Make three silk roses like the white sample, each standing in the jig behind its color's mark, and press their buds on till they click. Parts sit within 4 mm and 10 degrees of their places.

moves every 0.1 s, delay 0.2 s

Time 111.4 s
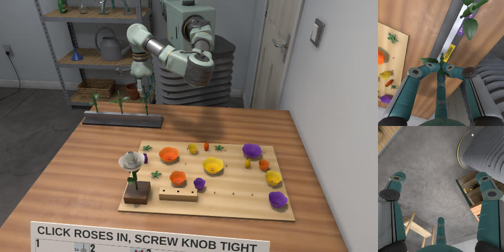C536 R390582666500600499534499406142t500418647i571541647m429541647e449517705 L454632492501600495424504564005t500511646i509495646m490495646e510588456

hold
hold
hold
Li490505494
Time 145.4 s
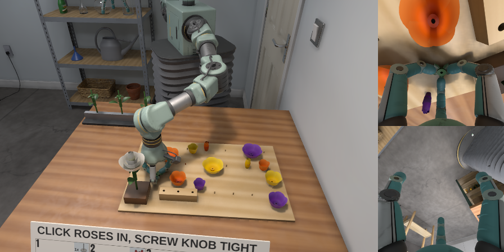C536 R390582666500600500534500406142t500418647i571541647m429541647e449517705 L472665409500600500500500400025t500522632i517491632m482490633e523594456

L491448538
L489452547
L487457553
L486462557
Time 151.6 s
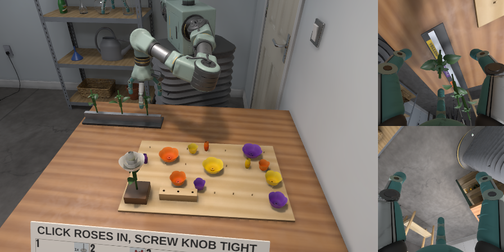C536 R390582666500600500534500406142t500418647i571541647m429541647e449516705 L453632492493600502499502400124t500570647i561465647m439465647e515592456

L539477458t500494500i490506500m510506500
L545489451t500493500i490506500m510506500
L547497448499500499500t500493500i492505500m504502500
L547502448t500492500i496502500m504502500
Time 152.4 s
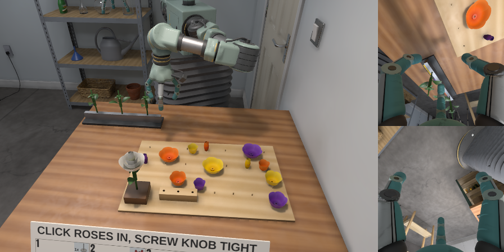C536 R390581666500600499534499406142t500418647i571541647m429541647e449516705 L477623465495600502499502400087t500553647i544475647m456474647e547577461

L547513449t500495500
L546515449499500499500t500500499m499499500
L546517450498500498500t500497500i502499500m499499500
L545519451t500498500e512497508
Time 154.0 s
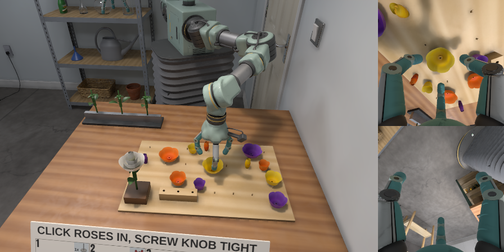C536 R390581666500600500534500406142t500418647i571541647m429541647e449517705 L522648415500600501500501400083t500550647i543475647m457475647e563573470

hold
hold
L500498502
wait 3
L502505502
L503512502
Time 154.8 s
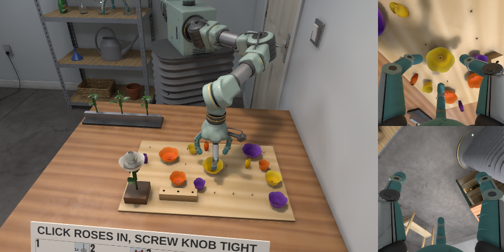C536 R390581666500600500534500406142t500418647i571541647m429541647e449517705 L522648415500600500500500400083t500550647i543475647m457475647e563573470

L503519502e499510498
L502522502e498509498
L500520501e497510497
L500516501e497505498
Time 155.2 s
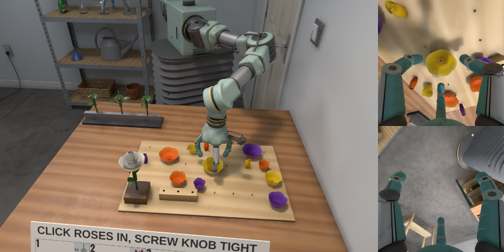C536 R390581666500600500534500406142t500418647i571541647m429541647e449517705 L522652416500600500500500400083t500550647i543475647m457475647e563574470

L501509501
hold
hold
hold
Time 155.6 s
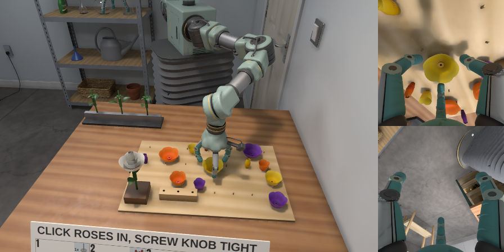C536 R390581666500600500534500406142t500418647i571541647m429541647e449516705 L522658416500600500500500400083t500550647i543475647m457475647e563576469

Lt500496500i496502500m504502500
Lt500495500
Lt500495500i496502500m504503500
Lt500495500i496502500m504503500
Lt500495500i496503500m504503500
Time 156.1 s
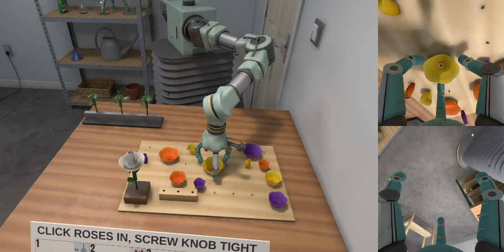C536 R390581666500600500534500406142t500418647i571541647m429541647e449516705 L522658416500600500500500400076t500546647i540477647m460477647e563576469

Lt500495500i496503500m504502500
Lt500495500i496503500m504502500
Lt500498500i499500500m504502500
Lt500497499i496502499
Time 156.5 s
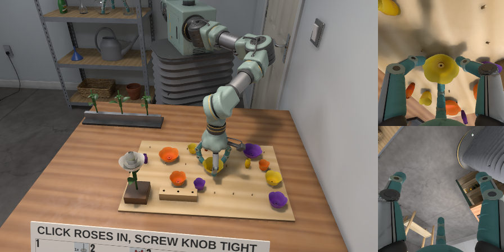C536 R390581666500600500534500406142t500418647i571541647m429541647e449516705 L522658416500600500500500400067t500541647i536479647m464479647e563576469

Lm503502499
L500497501t500497499i494503499m504502499
L500488502500501500500t500497500
L498477504499502500500
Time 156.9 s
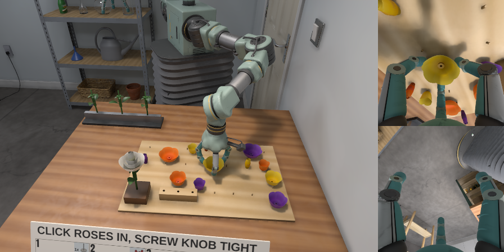C536 R390581666500600500534500406142t500418647i571541647m429541647e449516705 L522658416500600500500500400061t500538646i534480646m466481646e563576469

L493462511499505500500
L486452520500508500500
L477449531500512500500
L470451539500514500500e506487506
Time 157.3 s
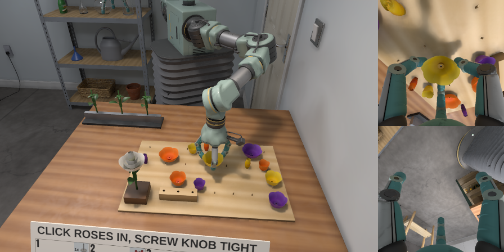C536 R390581666500600500534500406142t500418647i571541647m429541647e449516705 L521651417500600500497500400060t500537646i533480646m467481646e564575470

L465457545500517500500e502491503
L462462549500518500500
L460466551501519500500
L459469553501520500500
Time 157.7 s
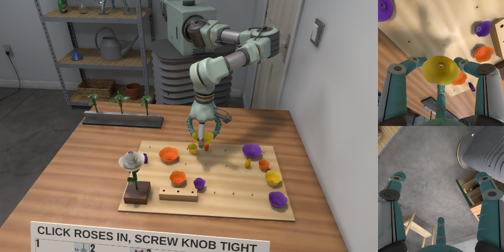C536 R390582666500600500534500406142t500418647i571541647m429541647e449517705 L511636429500600499481499402060t500537646i533480646m467481646e567570472

L459472553501521500500
L459475554500522500500
L458477555500522500500e474509483
L457478555500522500500e467515479
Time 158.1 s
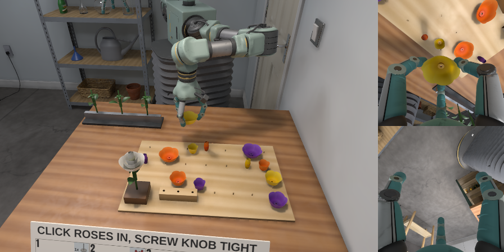C536 R390581666500600500534500406142t500418647i571541647m429541647e449517704 L498626445500600500460500408060t500537646i533480646m467481646e564568471

L457480555501522500500e456523475
L457481555501522500500e446529474
L457483555501521500500
L456484556501520500500
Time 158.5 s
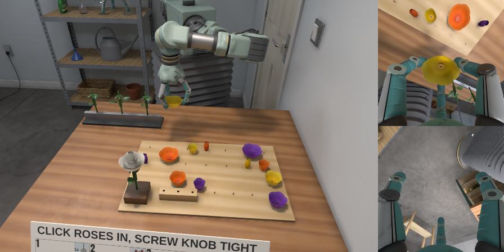C536 R390581666500600500534500406142t500418647i571541647m429541647e449516705 L484619463500600499439500421060t500537646i533480646m467481646e555571465

Re500500499 L456486557501519500500e414535481
L456488557501517500500e412520487
L457490556500515500500e417503494
L460492552500513500500e425494499
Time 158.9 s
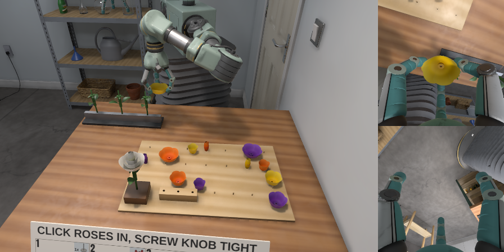C536 R390582666500600500534500406142t500418647i571541647m429541647e449517705 L469615480500600500423500437060t500537646i533480646m467481646e532584457

L468497543500510500500e441493502
L477501531500507500500e458495503
L488503518e476499503
Le489499501
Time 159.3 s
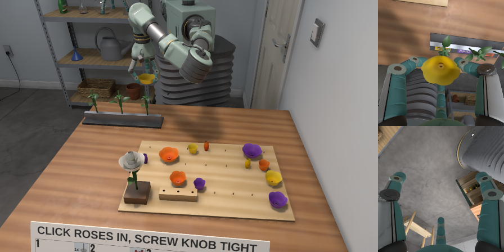C536 R390582666500600500534500406142t500418647i571541647m429541647e449516705 L457613496501600500414500448060t500537646i533480646m467481646e507584456

hold
L500499500501500501500
hold
hold
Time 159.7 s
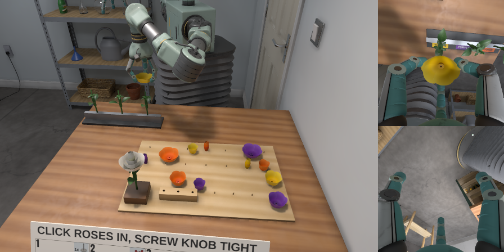C536 R390582666500600499534499406142t500418647i571541647m429541647e449516705 L454614499500600499413500450060t500537646i533480646m467481646e501583456

hold
L502501493
Re499500499 L503504486501500499500e515495498
L504509481
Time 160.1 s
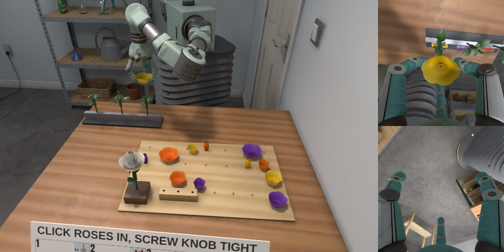C536 R390582666500600499534499406142t500418647i571541647m429541647e449516705 L454614499500600500413500450060t500537646i533480646m467481646e502583456

L503513481501500498500
L503514487501500499500
L502514493
L501512498
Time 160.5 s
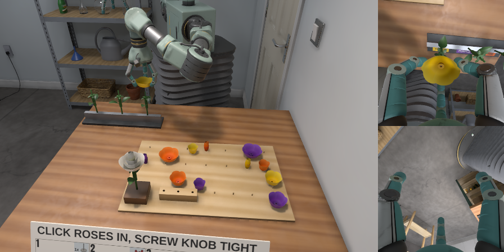C536 R390582666500600499534499406142t500418647i571541647m429541647e449516705 L455617494501600501413502450060t500537646i533480646m467481646e507583456

L501510500
L500511501
L500512500
L499515500
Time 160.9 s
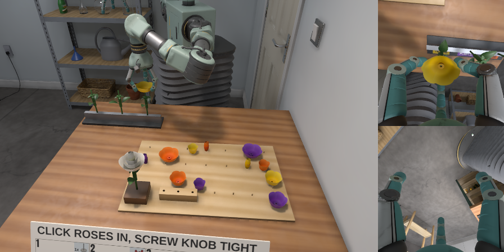C536 R390582666500600499534499406142t500418647i571541647m429541647e449516705 L455621492502600502413503450060t500537646i533480646m467481646e510584455

L499516500
L499513500
hold
hold
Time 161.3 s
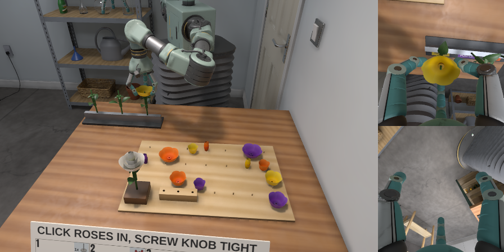C536 R390582666500600499534500406142t500418647i571541647m429541647e449516705 L454626492502600502413503450060t500537646i533480646m467481646e510587456

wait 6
Lt500499500i499501500m501500500
Lt500499500i499500500m501500500
Lt500502500i501499500m499499500
Lt500503500i503499500m497499500
Lt500505500i504498500m496498500
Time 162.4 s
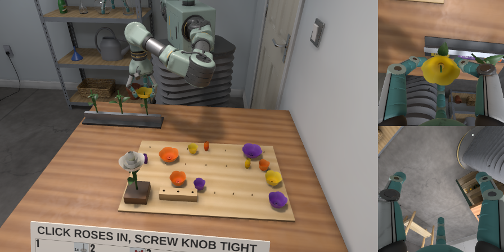C536 R390582666500600499534499406142t500418647i571541647m429541647e449516705 L454628492502600502413502450061t500538647i534480647m467481646e511587456

Lt500509500i507496500m493496500
Lt500509500i507496500m493496500
L502499500m494496500
hold
